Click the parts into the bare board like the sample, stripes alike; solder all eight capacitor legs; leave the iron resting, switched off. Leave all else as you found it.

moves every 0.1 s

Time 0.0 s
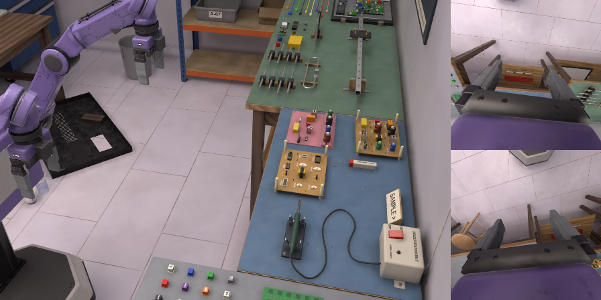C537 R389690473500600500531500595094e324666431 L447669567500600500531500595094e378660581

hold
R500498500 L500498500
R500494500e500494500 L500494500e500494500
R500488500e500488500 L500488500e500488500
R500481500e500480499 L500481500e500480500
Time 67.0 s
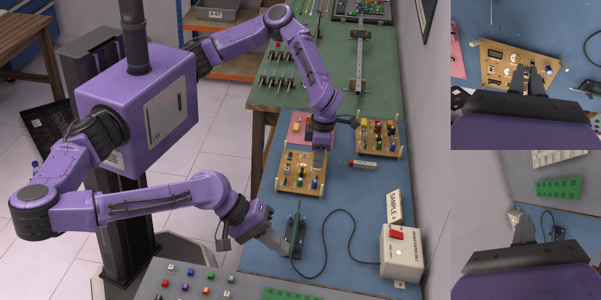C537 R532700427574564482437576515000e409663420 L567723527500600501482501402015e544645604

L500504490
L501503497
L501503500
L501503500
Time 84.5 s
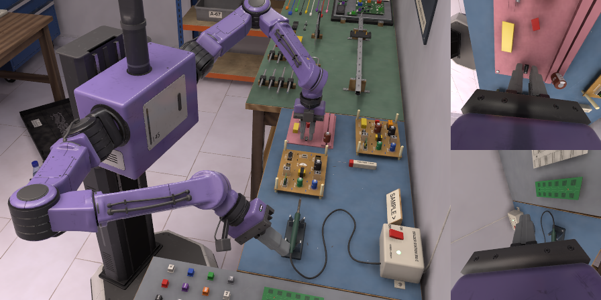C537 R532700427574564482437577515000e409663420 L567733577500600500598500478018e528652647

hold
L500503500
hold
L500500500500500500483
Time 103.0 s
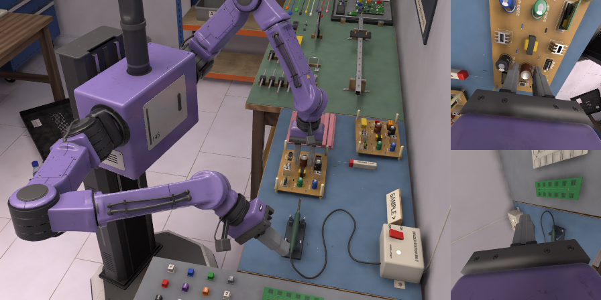C537 R532700427574564482437577515000e409663420 L559730541500600500403500524031e520617587

hold
L499495500
L499491500
L500483502500501500500e495494511
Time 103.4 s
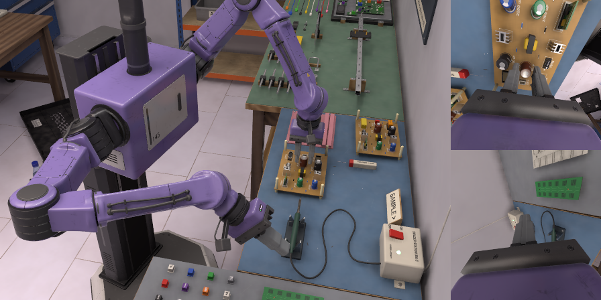C537 R532700427574564482438577515000e409663420 L559728541500600501403499524029e520616587

L501476505500503500500
L504473514500509500500
L506475526500517500500
L509481540500526500500
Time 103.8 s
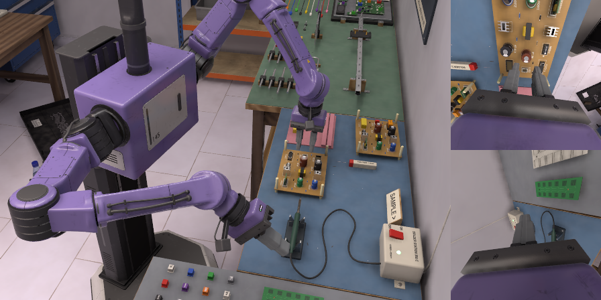C537 R532700427574564482438577515000e409663420 L561719546500600500407500536029e517613594

L512487551500533500494e501503558
L513492557500537500500e502510564
L514495560500539500500e501515566
L514497561500540500500e497519563
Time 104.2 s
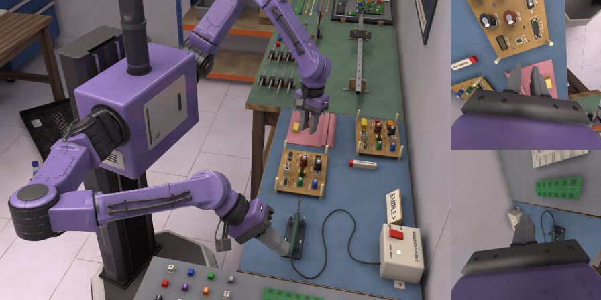C537 R533700427574564482437577515000e409663420 L565716566500600500431500572023e518615616

L514499561501540500500e495523560
L512502556501537501500e490511537
L511505552501534501500e482485494
L512505550501533500500e480471468
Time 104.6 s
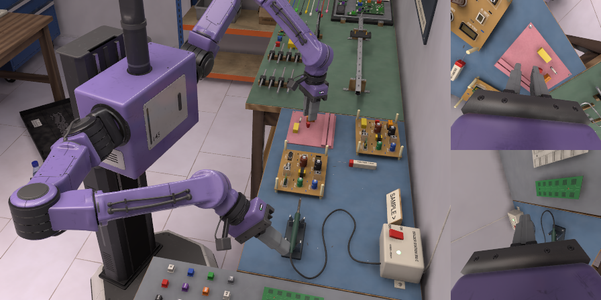C537 R533700428574564482437577515000e409663420 L569717585499600499469500595023e514619630

L514504552501534499500e483474467
L513507551500534499500e493488483
L511514546500530499500e501498494
L508520535500522500500e508504498
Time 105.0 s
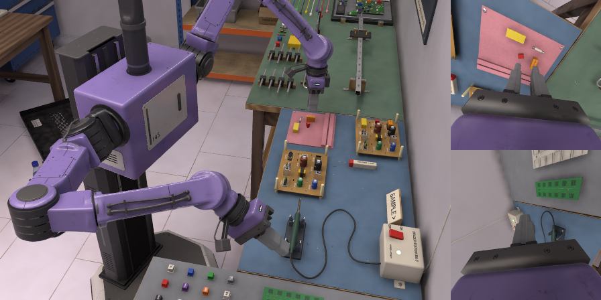C537 R532700427574564482438577515000e409663420 L574720602500600499506501600023e511613622

L505523521501514500500
L502522509501507500500
L500517503
L500511501
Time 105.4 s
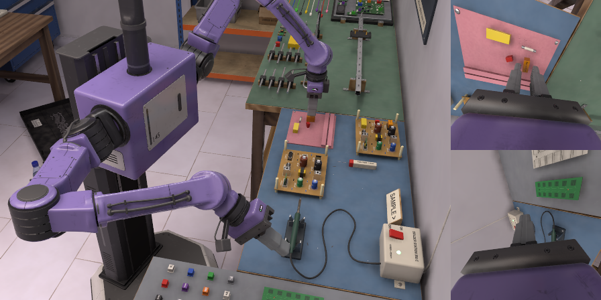C537 R532700427574564482437577515000e409663420 L575727606500600500515500599023e515616622

hold
hold
L500500499
hold
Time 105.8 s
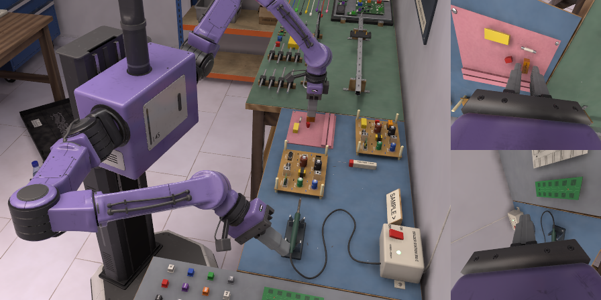C537 R532700427574564482437577515000e409663420 L575728606500600500515500599023e515616622

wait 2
L500503500
L500505500
L500510500
L500512500
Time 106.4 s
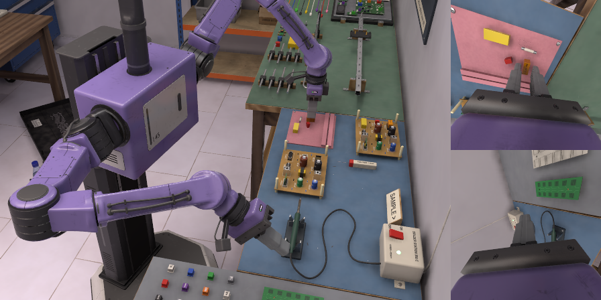C537 R532700427574564482437577515000e409663420 L575730605500600500515500599023e516617622

L499512500
L500508500
hold
L500502500
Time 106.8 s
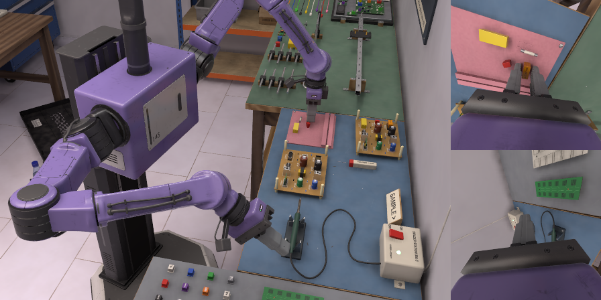C537 R532700427574564482437577515000e409663420 L575733605500600500515500599023e518618621

hold
L500500500500500500478
hold
hold
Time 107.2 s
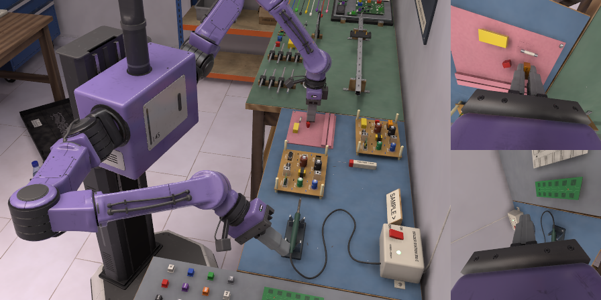C537 R532700427574564482437577515000e409663420 L575733605500600500515500599012e518618621

hold
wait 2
L500496500
L500492499
L499486495500503500500
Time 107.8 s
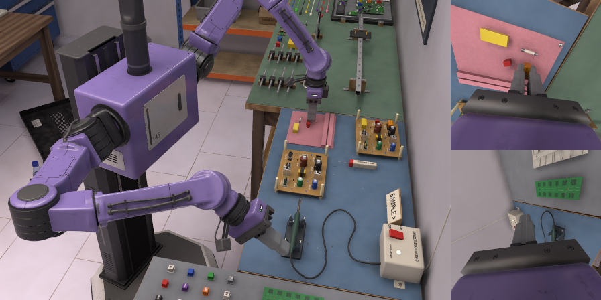C537 R533700427574564482437577515000e409663420 L575732605500600500515500599012e518618621

L499482490500508500500
L498481479500517500500
L499483469500525500500
L498488460500532500500e502501501
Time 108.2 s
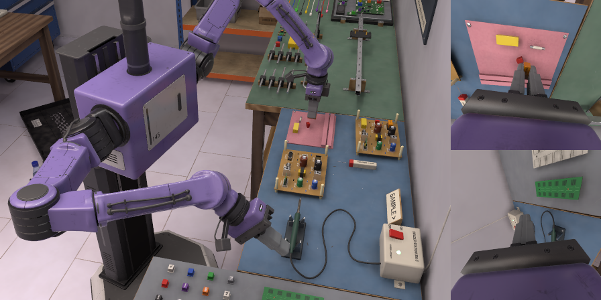C537 R532700427574564482437577515000e409663420 L574725598500600500536500593012e515616621

L498491455500537500500
L498494452500539500500
L498495452500540500500
L498497451500539500500
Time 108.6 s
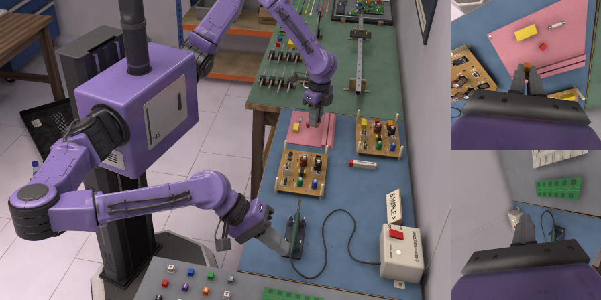C537 R532700427574564482437577515000e409663420 L573723581500600501574499567012e518617620

L497499451499539500500
L498502451499539500500
L498504452499540500500e521515488
L498505452500540500500e522516485
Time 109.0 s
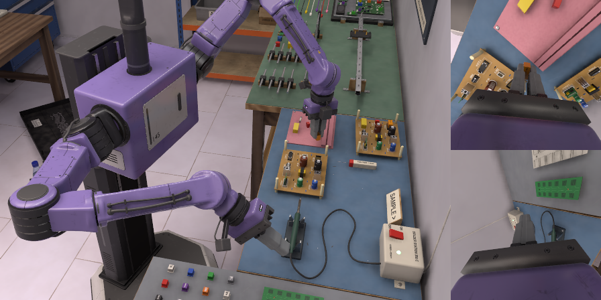C537 R532700427574564482437577515000e409663420 L573724564500600501597500525012e524621615

L498506453500539500500
L498505457499535500500
L498505463499529500500
L498505474499521500500
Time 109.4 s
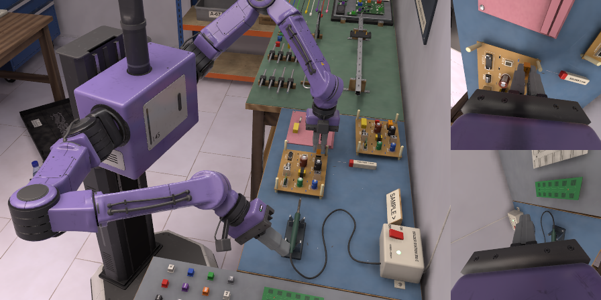C537 R532700427574564482437576515000e409663420 L572726550500600500599500484012e531626609

L499504484500513500500
L500504493
L500503497500502500500
L500503500
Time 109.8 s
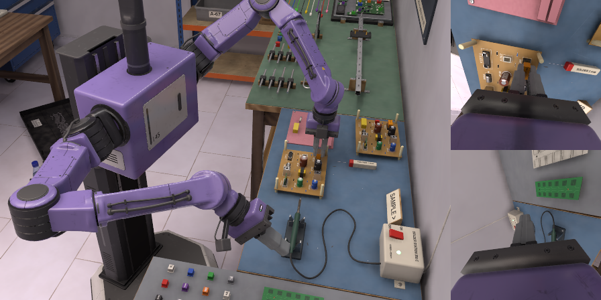C537 R532700427574564482437577515000e409663420 L572727547500600501597500476012e533627606

L500503500
hold
L500502500
hold
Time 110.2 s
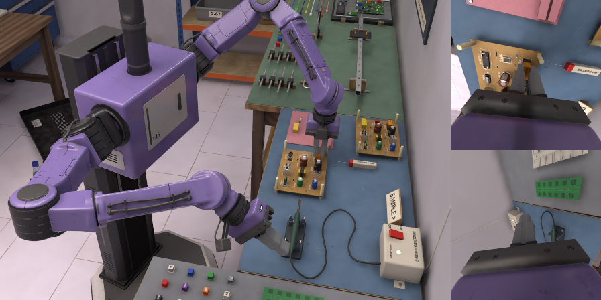C537 R532700427574564482437577515000e409663420 L572728547500600501597500476012e533628606

hold
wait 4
L500502501
L500504501
L499506501
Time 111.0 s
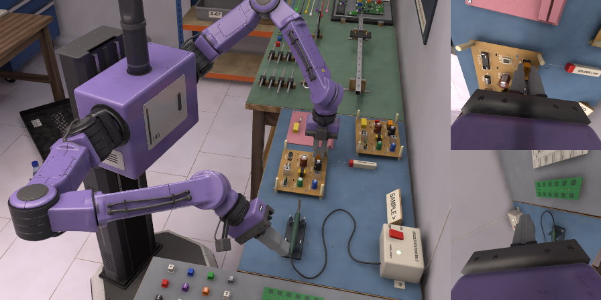C537 R532700427574564482437577515000e409663420 L572729547500600501597500476012e533628606

L499507500
L500509500
L500510500
L500512500
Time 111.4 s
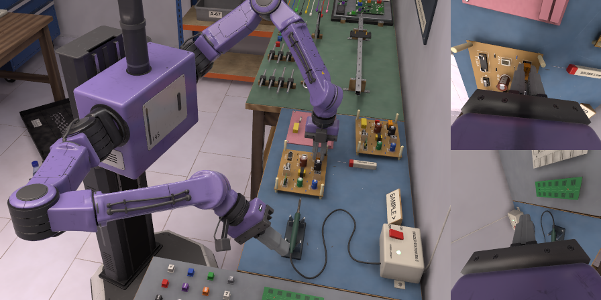C537 R532700427574564482438577515000e409663420 L572731547500600500597500476012e534629605

L500512500
L500513500
L500514500
L500513500
L500510500
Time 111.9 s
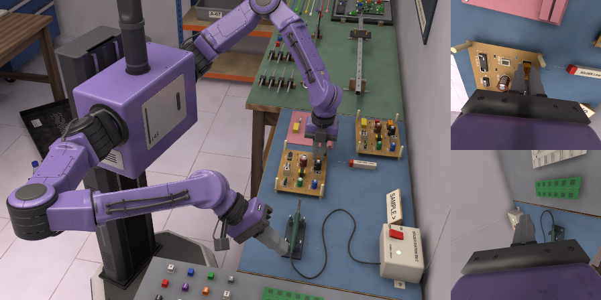C537 R532700427575564482438577515000e409663420 L572731547501600500597499476012e534629605

L500506500
hold
hold
hold
L500503500
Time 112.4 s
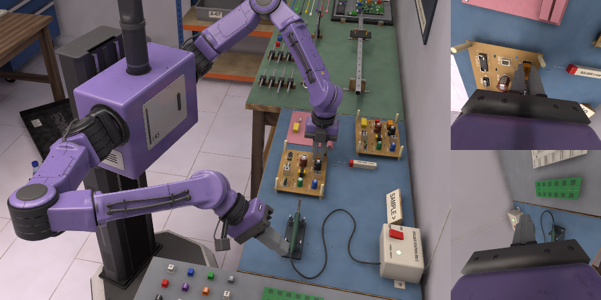C537 R532700427574564482438577515000e409663420 L572731547501600500597499476012e534629605

L500501500500500500510
L500500500500500500507
hold
L500494500
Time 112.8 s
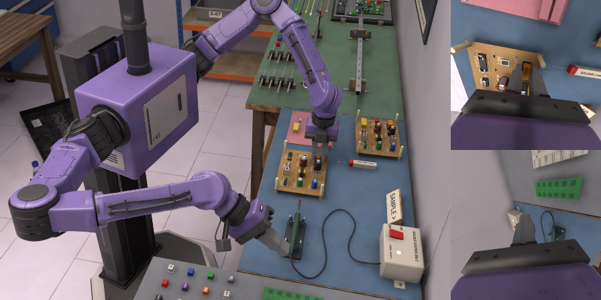C537 R533700427574564482437576515000e409663420 L572731547501600500597500476019e534628605

L500490501
L500482503e495496510
L499476507
L498473519
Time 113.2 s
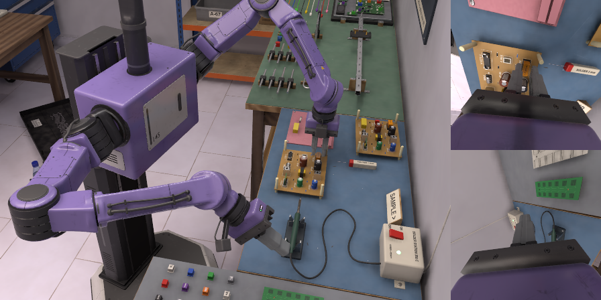C537 R533700427574564482437576515000e409663420 L572726548501600500597499476019e532627608

L497474532500501500500
L496480548
L495486559500501501497
L494492567
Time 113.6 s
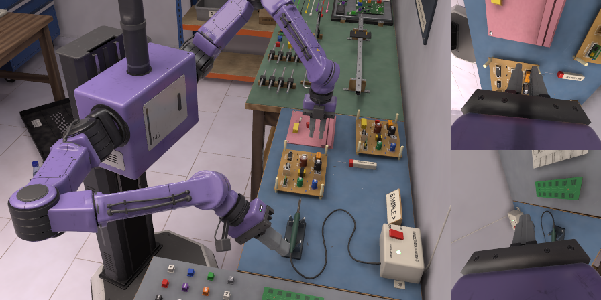C537 R532700427574564482438577515000e409663420 L571718562501600500597499476019e525624622

L493496566501501501500e474511557
L494499551e481518549
L496502533e491526540
L493504516501503502500e505552542
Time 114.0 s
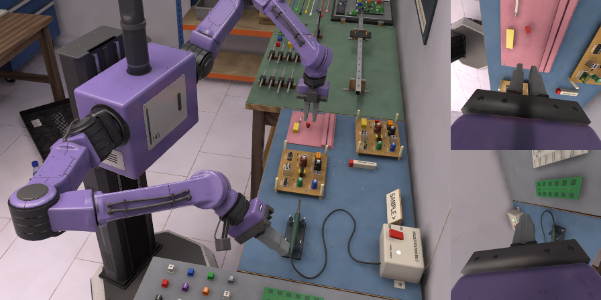C537 R532700427574564482438577515000e409663420 L569717581500600499597499475016e518630640

L495504512e512588550
L500501517500500500500e507596547
L504501523e499575531
L503501521e494550518
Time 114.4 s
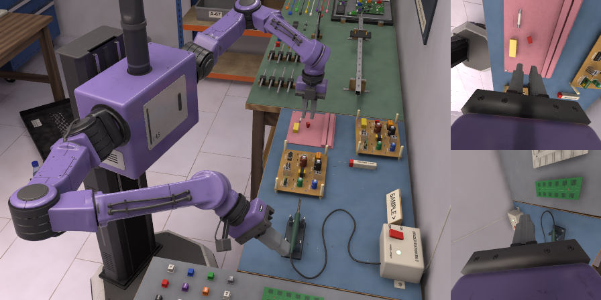C537 R533700427574564482437576515000e409663420 L568718586499600499596500473016e521658655

L499501516e494540511
L498501517e493549509
L497505529e486568509
L496510542500501500500e476573508
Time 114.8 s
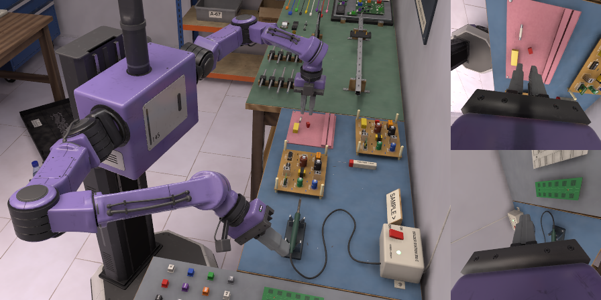C537 R532700427574564482438577515000e409663420 L568718592500600499596500474016e518676659

L496517545e470557509
L496522539501500500500e471534508
L497526524e479515507
L499528511e486508505
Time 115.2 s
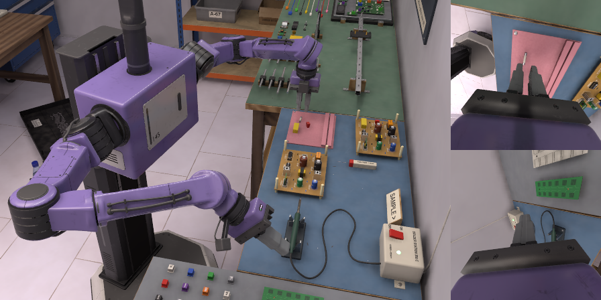C537 R532700427574564482438577515000e409663420 L566725606500600499596500473016e508693662

L500524503e493501503
L500517501e496499502
L500509500e498498502
L500503500
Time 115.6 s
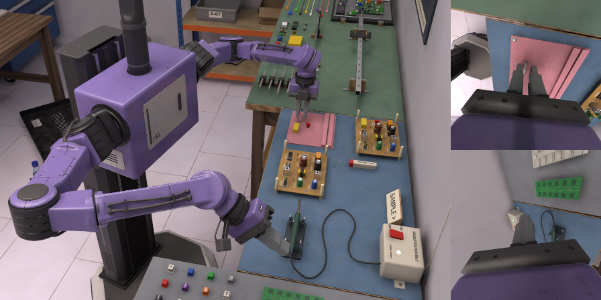C537 R533700427574564482437577515000e409663420 L567731607500600500596500473016e506693663

hold
hold
hold
L499502500
L499504500
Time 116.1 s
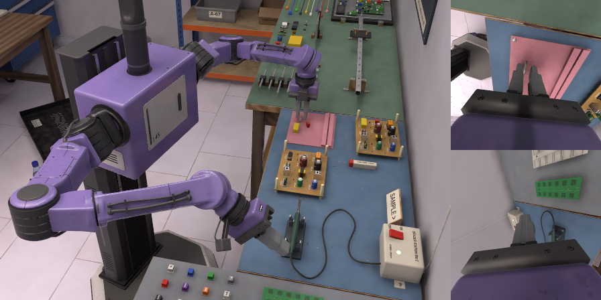C537 R532700427574564482437577515000e409663420 L566732607500600500596500473016e506693663

L498507500500501500500
L499508500
L499508500
L500506500
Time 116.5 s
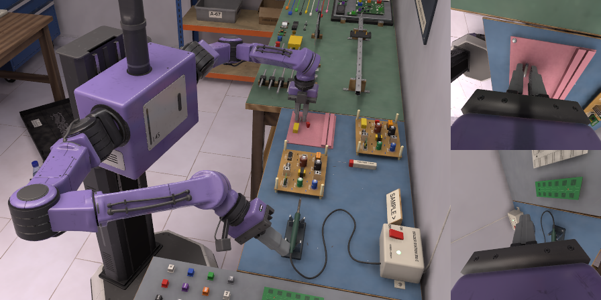C537 R532700427574564482437577515000e409663420 L566735607500600500596500473016e505694663

hold
hold
hold
L499500500500500500484
hold
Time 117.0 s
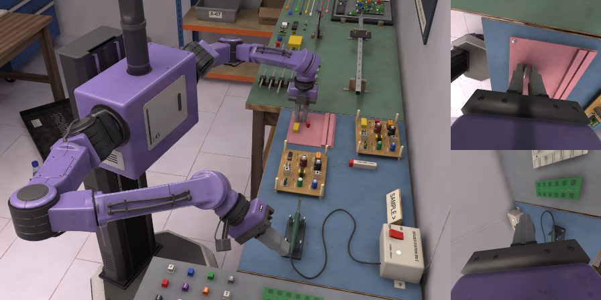C537 R532700427574564482437577515000e409663420 L566735607500600500596500473014e505694663

hold
L500500500
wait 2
L500496500
L500491499
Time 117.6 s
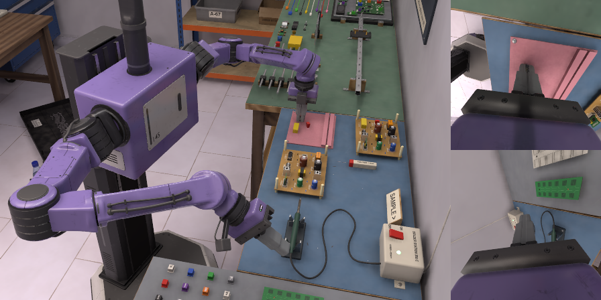C537 R532700427574564482437577515000e409663420 L566735607500600500596500473005e505694663

L499483496
L497477490
L494475479
L490477466500499500500
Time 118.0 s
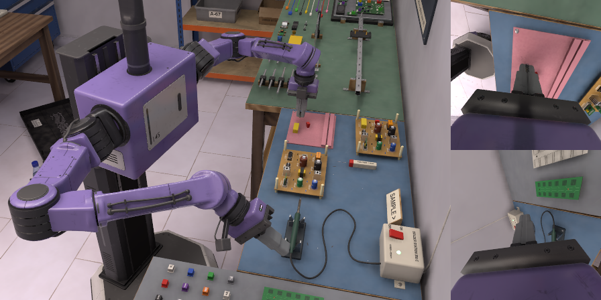C537 R532700427574564482437577515000e409663420 L565727602500600500596500473005e508690663

L487483452
L484488442500498500500
L482493436
L482497434
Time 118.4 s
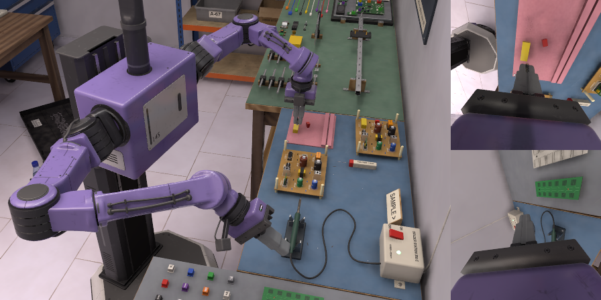C537 R532700427574564482437577515000e409663420 L559723583500600501597500474005e519672658

L482501434499499500500
L482505435
L483507439498499500500
L485508446498499500500
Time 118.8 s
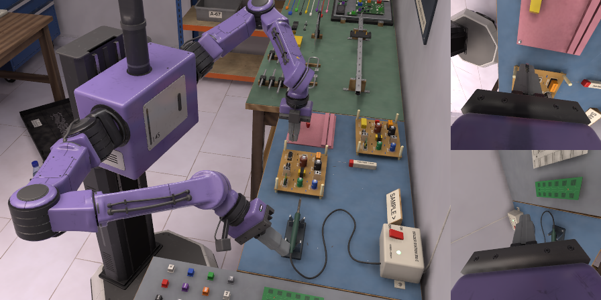C537 R532700427574564482437576515000e409663420 L553725561500600501597500475005e531650641

L488508459
L492507472
L496507485
L499506494
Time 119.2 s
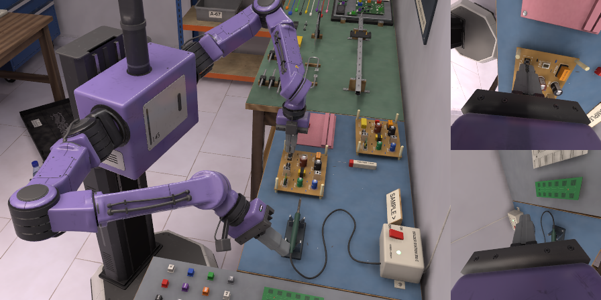C537 R532700427574564482437577515000e409663420 L550727552500600500597500476005e536645630

L500506499
L500505500
L500504500
L500503500
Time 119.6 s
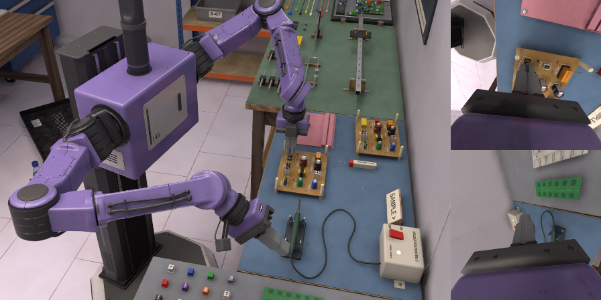C537 R532700427574564482437577515000e409663420 L550729551500600500597500476005e537645629

hold
hold
hold
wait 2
L500500500502500500500
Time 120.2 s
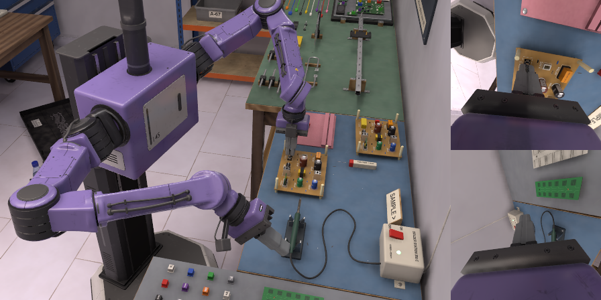C537 R532700427574564482437577515000e409663420 L550729551500600500597500476005e537645629

L500501501505500499500
L500501501507500498500
L500502501508500498500e504493483
L500502500506500499500
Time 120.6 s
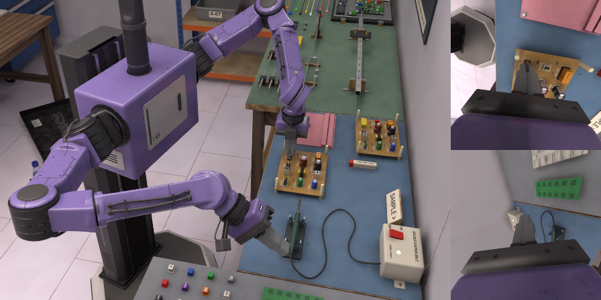C537 R532700427574564482437577515000e409663420 L550730552502600508597500476005e537643625

L500503500
hold
L500502500
L500501499
L500501498499500500500
